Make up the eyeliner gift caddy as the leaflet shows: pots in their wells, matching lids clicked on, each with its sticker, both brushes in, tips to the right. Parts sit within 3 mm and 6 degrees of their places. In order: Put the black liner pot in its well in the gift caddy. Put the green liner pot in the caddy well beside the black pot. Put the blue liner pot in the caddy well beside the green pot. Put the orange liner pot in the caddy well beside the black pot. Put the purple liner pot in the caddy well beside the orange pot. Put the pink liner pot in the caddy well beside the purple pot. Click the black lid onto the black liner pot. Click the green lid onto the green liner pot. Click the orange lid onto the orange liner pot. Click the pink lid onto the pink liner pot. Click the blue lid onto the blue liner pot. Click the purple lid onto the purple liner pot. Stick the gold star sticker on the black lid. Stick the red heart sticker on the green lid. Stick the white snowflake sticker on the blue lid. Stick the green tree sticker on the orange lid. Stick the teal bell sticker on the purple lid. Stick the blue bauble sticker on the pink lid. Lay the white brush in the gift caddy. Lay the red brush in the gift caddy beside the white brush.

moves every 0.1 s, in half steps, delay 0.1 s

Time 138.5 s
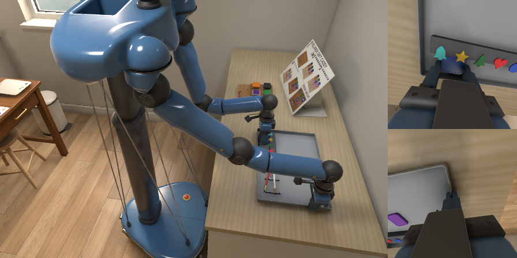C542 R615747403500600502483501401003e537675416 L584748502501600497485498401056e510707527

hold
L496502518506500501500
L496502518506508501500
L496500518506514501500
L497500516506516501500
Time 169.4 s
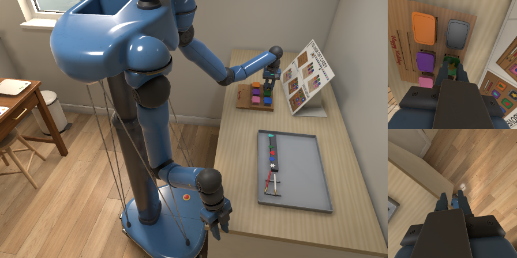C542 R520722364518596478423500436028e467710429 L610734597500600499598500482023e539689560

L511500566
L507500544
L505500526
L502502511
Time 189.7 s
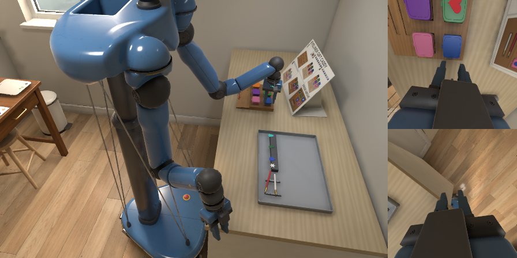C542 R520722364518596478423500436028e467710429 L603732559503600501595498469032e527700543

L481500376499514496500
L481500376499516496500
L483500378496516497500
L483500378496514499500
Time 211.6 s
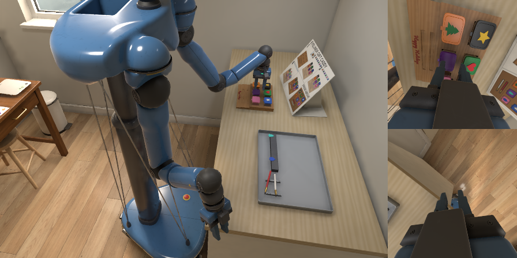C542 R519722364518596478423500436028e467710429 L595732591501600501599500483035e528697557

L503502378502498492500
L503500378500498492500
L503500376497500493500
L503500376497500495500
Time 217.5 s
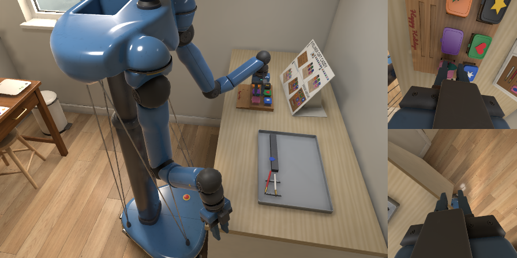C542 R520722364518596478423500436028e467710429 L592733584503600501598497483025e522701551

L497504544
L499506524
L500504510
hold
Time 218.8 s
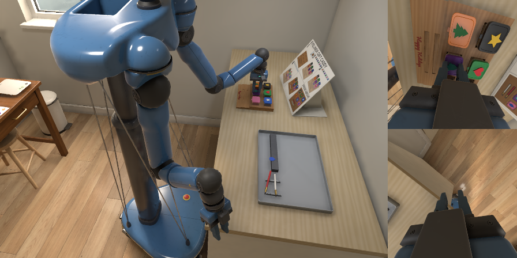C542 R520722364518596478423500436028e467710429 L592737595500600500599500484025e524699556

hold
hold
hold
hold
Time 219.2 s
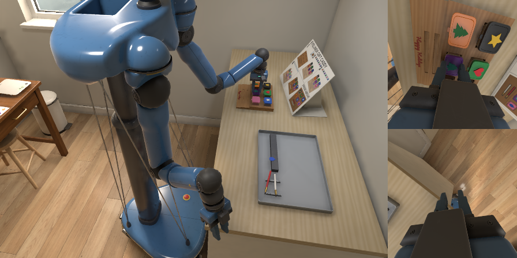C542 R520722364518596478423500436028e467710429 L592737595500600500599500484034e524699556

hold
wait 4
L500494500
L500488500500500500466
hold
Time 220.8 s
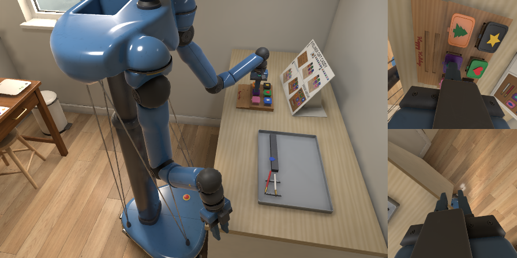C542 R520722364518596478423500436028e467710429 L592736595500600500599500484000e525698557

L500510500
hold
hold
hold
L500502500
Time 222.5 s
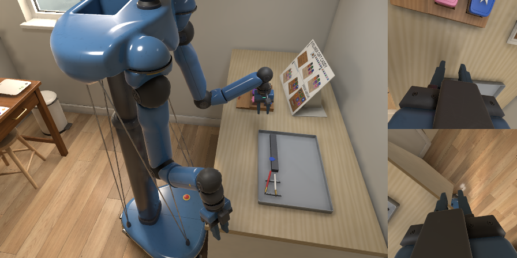C542 R520722365518596478423500436028e467710429 L590733536512599501598489484035e510707535

L498500371495502503500
L500500371495502503500
L500498371495500503500
L500500371497500505500
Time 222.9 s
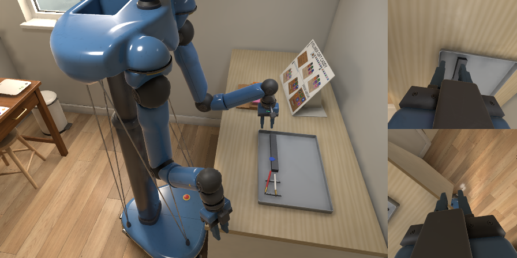C542 R520722364518596478423500436028e467710429 L589733507510599498598490483035e512706528

L500500371498500508500
L499500375500500510500
L500504382502502511500
L500514400502502509500
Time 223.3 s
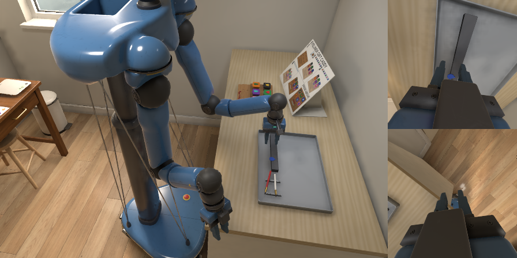C542 R520722364518596478423500436028e467710429 L589733480504600499598496483035e519702518

L499524426501500506500
L501526457
L501522484
L501512496
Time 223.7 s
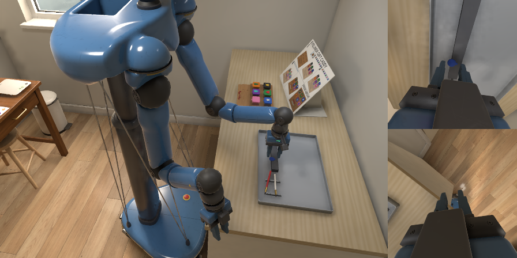C542 R520722364518596478423500436028e467710429 L588738466500600500599500483035e524698509

L500504500
hold
L500500500
hold
L500500500
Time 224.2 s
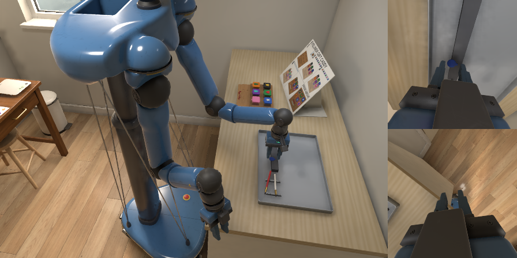C542 R520722364518596478423500436028e467710429 L588739466500600500598500483035e524698509

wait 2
L500504500502498500500
L500508500
L500512500
L500516502
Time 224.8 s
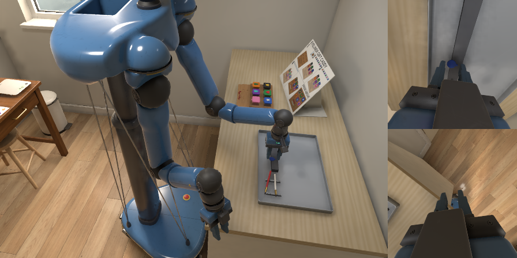C542 R520722364518596478423500436028e467710429 L589740466500600500599500484035e524698509

L500514502
L500510500
hold
L500502500
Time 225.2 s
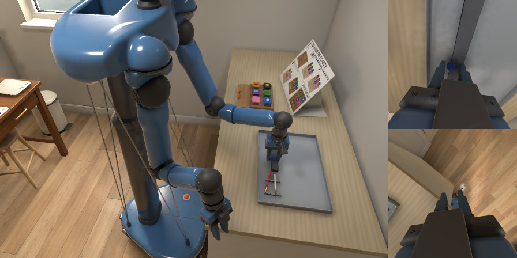C542 R520722364518596478423500436028e467710429 L589743466500600500599500484035e523698509

L500500500500500498497
hold
hold
hold
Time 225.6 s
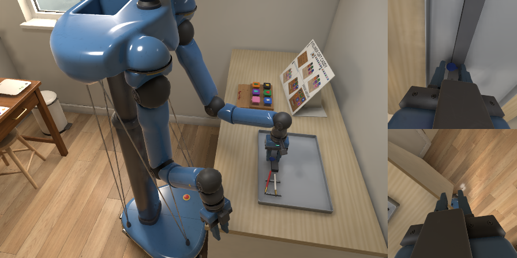C542 R520722364518596478423500436028e467710429 L589743466500600501599500484035e523698510

L500500500500500500497
hold
L500500500500500500497
hold
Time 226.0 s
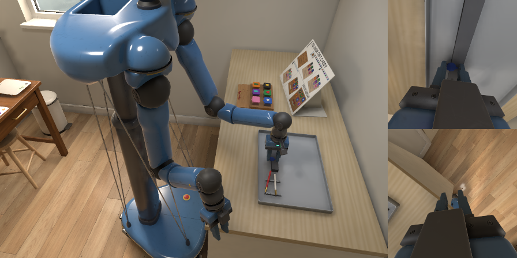C542 R520722364518596478423500436028e467710429 L589743466500600501599500484030e523698510

L500500500500500500497
hold
hold
L500500500500500500497
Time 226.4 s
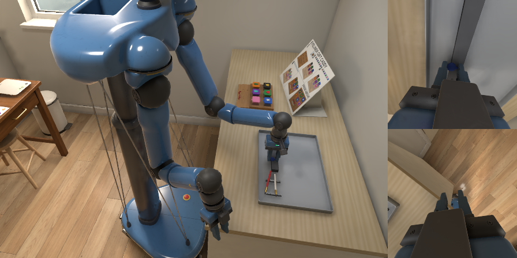C542 R520722364518596478423500436028e467710429 L589743466501600500599500484026e523698510

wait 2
L498492502
L499480504
L500462520
L499450545
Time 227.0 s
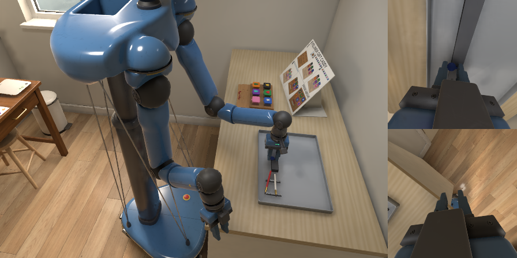C542 R520722364518596478423500436028e467710429 L589741466501600500599500484025e523698510

L498462579497500495500
L499478610494500491500
L497492624496500489500
L496498626500500492500
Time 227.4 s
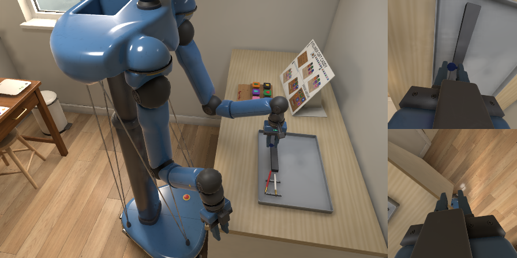C542 R520722364518596478423500436028e467710429 L589733482504600498599495484025e519702518

L497502624501500494500
L499502624503500495500
L499500624
L498500626505502497500
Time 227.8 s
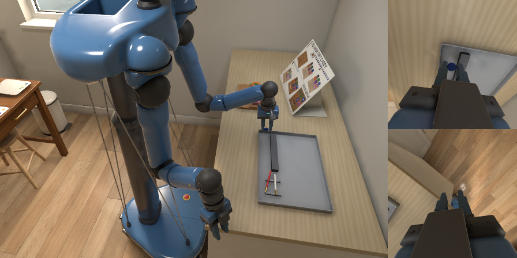C542 R520722364518596478423500436028e467710429 L588733510510599497598490484025e511706528

L498500626
L498502626506500499500
L499500624
L499500624506500501500
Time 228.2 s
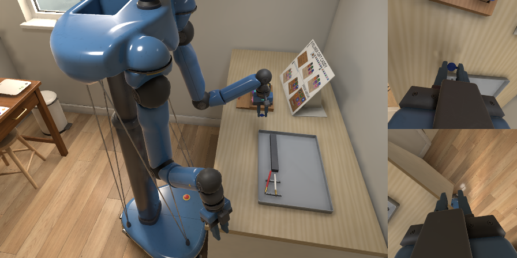C542 R520722364518596478423500436028e467710429 L588733537512599500598489483025e508707535

L499500622505500503500
L499500614505500505500
L498502596503500505500
L500504578501500504500
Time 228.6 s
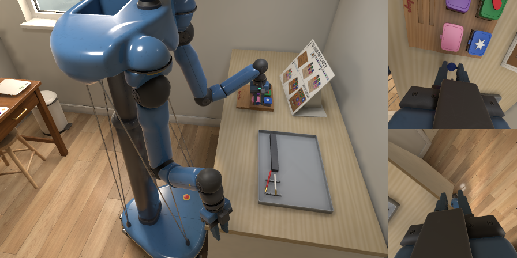C542 R520722364518596478423500436028e467710429 L588733563510600502598491482025e512706542

L499504553501500504500
L500504529501500504500
L501504513
hold
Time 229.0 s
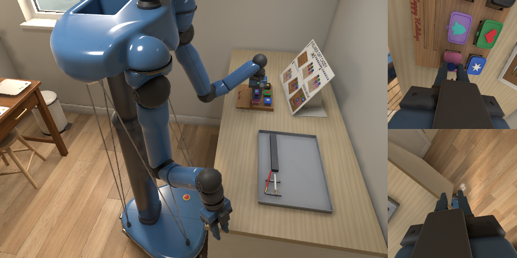C542 R520722365518596478423500436028e467710429 L588734575507600502598494482025e515704546

hold
hold
hold
L498504500498492502500
L498508500497486504500
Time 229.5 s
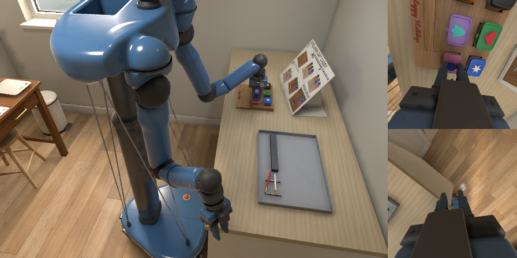C542 R520722364518596478423500436028e467710429 L588734576506600503598495482025e515704546

L498506500
L500504500
L500504500500500502500
L500506500
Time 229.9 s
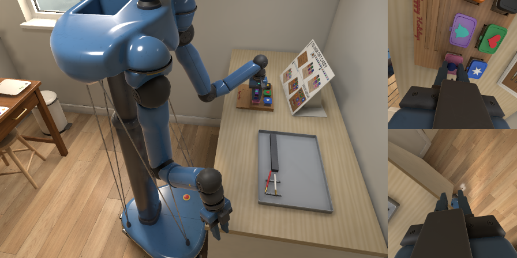C542 R520722364518596478423500436028e467710429 L588736576504600502599496488025e516704546

L500504500498500502500
L500502500498500502509
hold
hold
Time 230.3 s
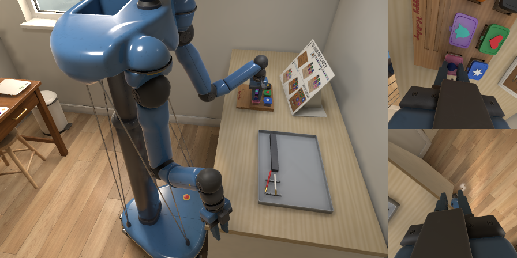C542 R520722364518596478423500436028e467710429 L588737576503600501599497489025e516704547

hold
hold
hold
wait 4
L500494500502500498500
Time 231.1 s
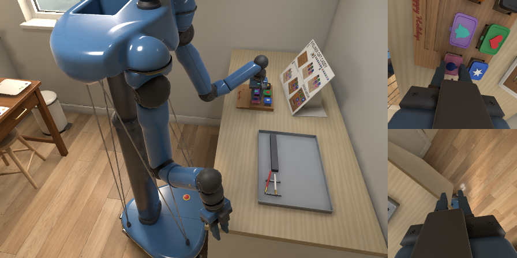C542 R520722364518596478423500436028e467710429 L588737576503600501599497489034e516704547

L500488500503500495466
hold
hold
hold
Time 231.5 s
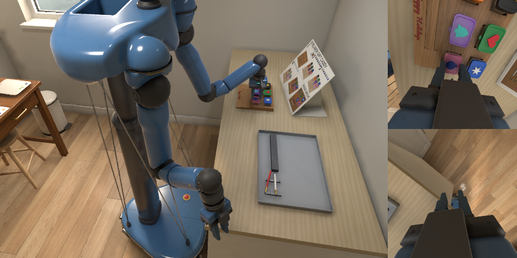C542 R520722364518596478423500436028e467710429 L588735576505600502599495488034e516704546

hold
hold
hold
hold
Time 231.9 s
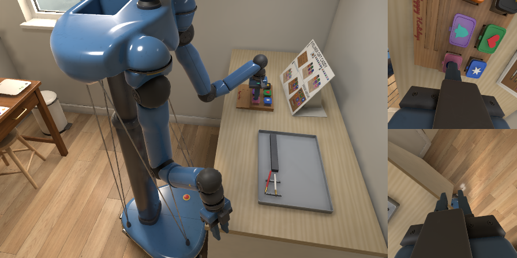C542 R520722364518596478423500436028e467710429 L588735576505600502599495489000e516704546

hold
L498502500500500502500
L498506502
L498510502497500504500
L498510500497500505500
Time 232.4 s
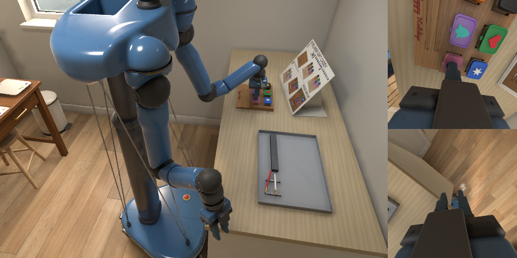C542 R520722364518596478423500436028e467710429 L588736576504600502599496488000e516704546

L500508500
hold
hold
L500500500500500498500
L499492494503500495519
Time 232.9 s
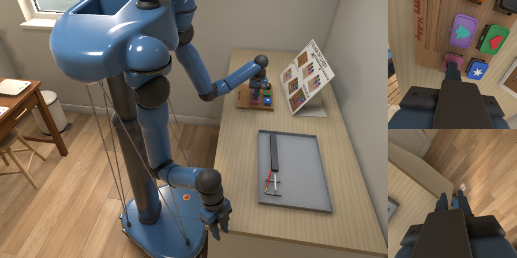C542 R519722364518596478423500436028e467710429 L588736576502600501599498489000e517704547

L498482469504500491500
L499478438502500488500
L498484410500500490500
L499494389499502494500
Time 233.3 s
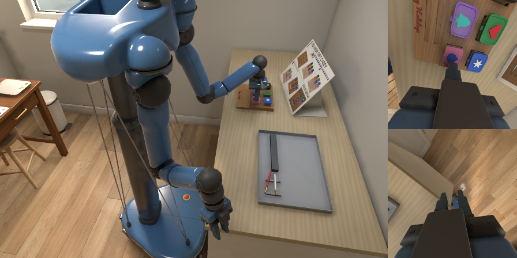C542 R520722365518596478423500436028e467710429 L588733569508600503599492488005e513706543

L498498381497502495500
L499500379496502497500
L498500381496502499500
L498500381494502499500
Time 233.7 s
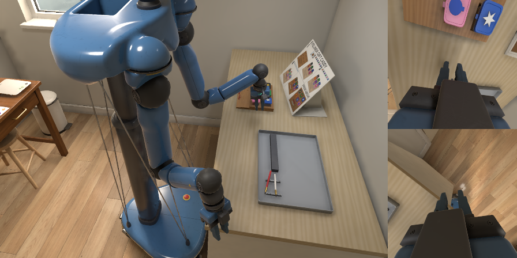C542 R520722364518596478423500436028e467710429 L587733544512599502598488487019e507707536

L499500379494502501500
L499500379496502501500
L501500380495502503500
L501500380495502503500
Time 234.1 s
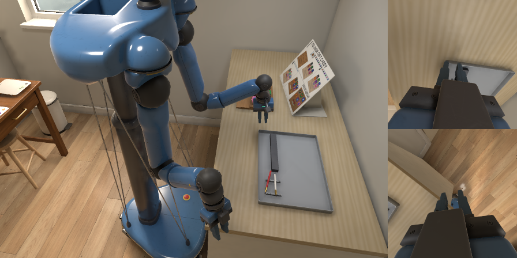C542 R520722364518596478423500436028e467710429 L586733517512599499598488486019e507707531

L501498380495502503500
L499500379497502505500
L499500379498502508500
L501498380500502510500
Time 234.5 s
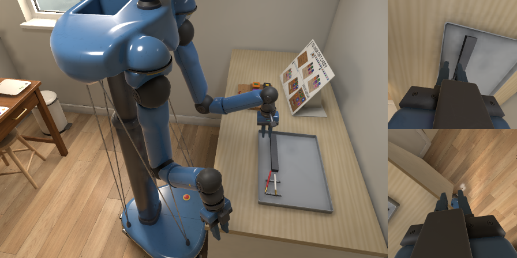C542 R520722364518596478423500436028e467710429 L586733491509600497598490485019e513705523

L501498380504502511500
L501498380506502511500
L499498379503502507500
L499498379500502502500
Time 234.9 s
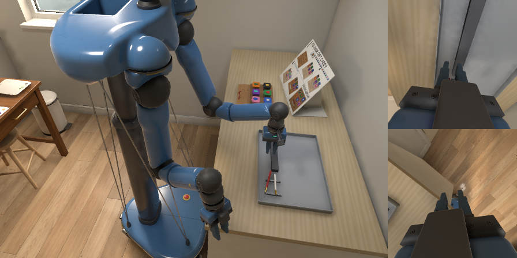C542 R520722364518596478423500436028e467710429 L585733465501600500599499483019e522698509

L499500385
L500504394498502500500
L501516415
L502524439
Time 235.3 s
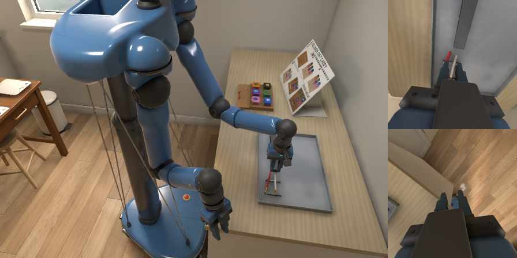C542 R520722364518596478423500436028e467710429 L584733440500600501598500482019e528689494

L501524467
L501520486
L501512496
hold
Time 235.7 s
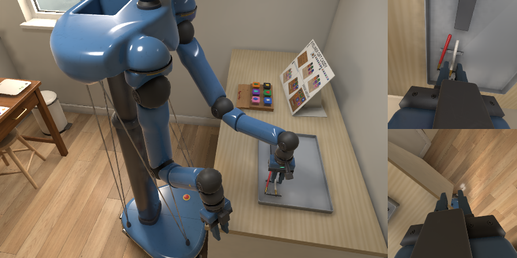C542 R520722364518596478423500436028e467710429 L584739431500600500598500482019e529685489

hold
hold
hold
L502506500
L502514500
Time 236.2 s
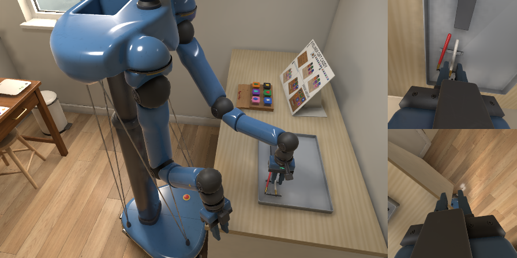C542 R520722364518596478423500436028e467710429 L584739431500600500598500482019e529685489

L502520500
L502524500
L500520500
L500514500
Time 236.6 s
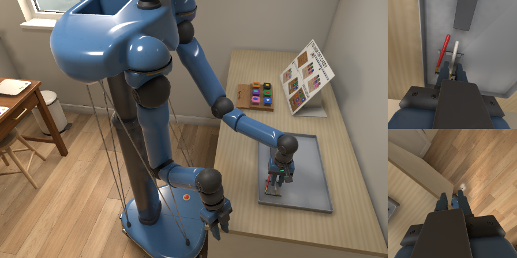C542 R520722364518596478423500436028e467710429 L585743431500600500598500482019e530685489

hold
L500502500
L500502502500500500488
hold
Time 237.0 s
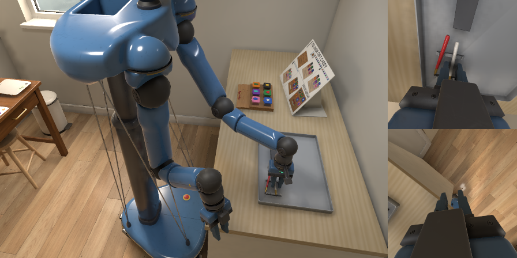C542 R520722364518596478423500436028e467710429 L585745431500600500598500482019e530685489

hold
hold
hold
hold
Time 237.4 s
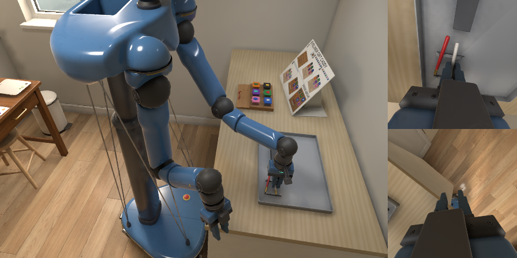C542 R520722364518596478423500436028e467710429 L585746431500600500598500482007e530685489

hold
L498498500500500500497
hold
L500500500
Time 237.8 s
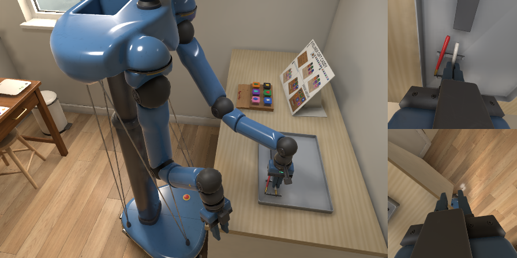C542 R520722364518596478423500436028e467710429 L584745431500600500598500482007e529685489

hold
L500496500
L500484500
L499468504
L497446522
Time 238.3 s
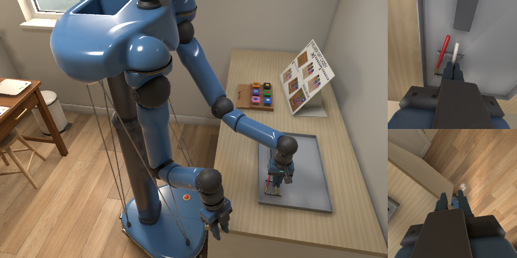C542 R520722364518596478423500436028e467710429 L585743431500600500598500482007e529685489

L496436546
L493452580
L491476612
L490492627498500498500
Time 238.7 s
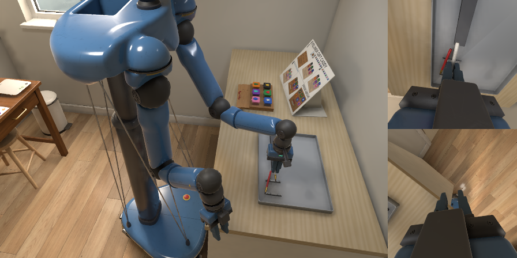C542 R520722364518596478423500436028e467710429 L584732444500600499598499482007e527690495

L490498629495500493500
L490500629496500489500
L490500629496500489500
L490502629496500489500
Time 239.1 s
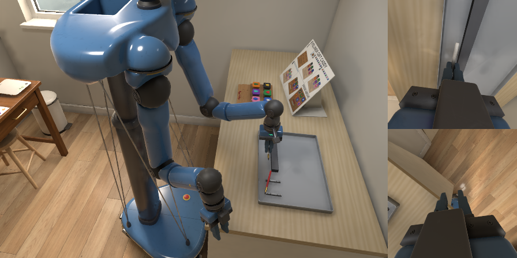C542 R520722365518596478423500436028e467710429 L582731472507600496598493482007e517702513

L490502627500500492500
L490502627504500493500
L490500629504500493500
L490500629505498495500
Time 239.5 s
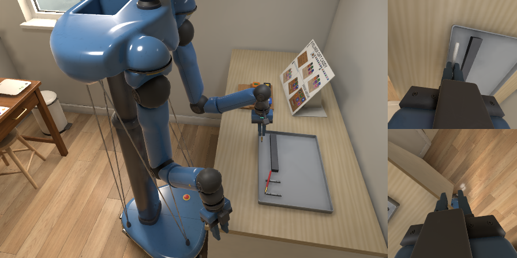C542 R520722364518596478423500436028e467710429 L580732500513599495597486482007e506707526

L490502627507498497500
L490502627507500497500
L491500629509500498500
L491500629508500500500
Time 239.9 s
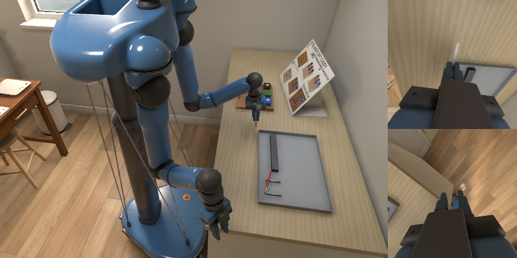C542 R520722364518596478423500436028e467710429 L578732527516599498597484482007e498709533

L491500629508500502500
L490500629508498502500
L490500629508498502500
L491500629508500502500
